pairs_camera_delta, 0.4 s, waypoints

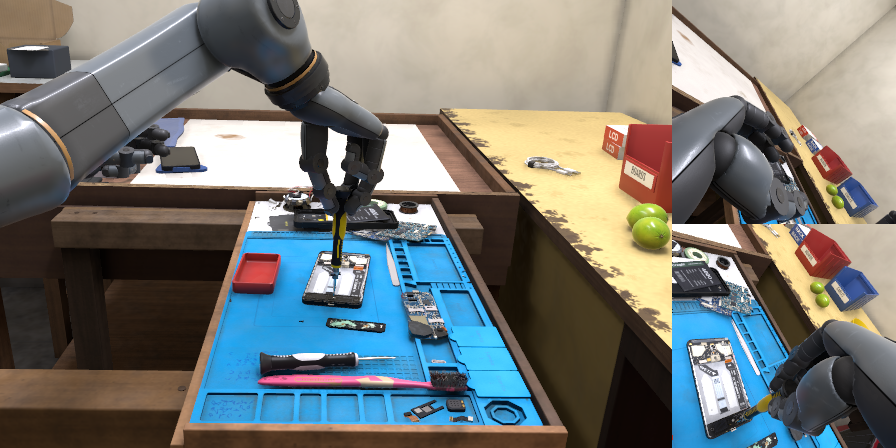R 5 -27 694, 0 94 33, 84 -18 52, 3, tips 16 35 123, 24 57 125, 6 54 125, -14 43 56. L -227 -91 760, 100 7 -3, -6 40 -92, 43, tips 17 -17 124, 26 -76 125, 6 -76 125, -13 -40 67. Camera 353, 3 -93 -36

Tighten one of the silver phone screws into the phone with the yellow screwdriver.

R: position x=-2 y=-1 z=+2 rotation rx=+1.9 ry=-47.0 rz=-17.7 grip=-3 thumb thumb_x=+1 thumb_y=+10 thumb_z=-3 index index_x=+0 index_y=-7 index_z=-3 middle middle_x=+0 middle_y=-5 middle_z=-2 ring ring_x=+0 ring_y=+0 ring_z=+0 | L: position x=+0 y=+0 z=+0 thumb thumb_x=+0 thumb_y=+0 thumb_z=+0 index index_x=+0 index_y=+0 index_z=+0 middle middle_x=+0 middle_y=+0 middle_z=+0 ring ring_x=+0 ring_y=+0 ring_z=+0
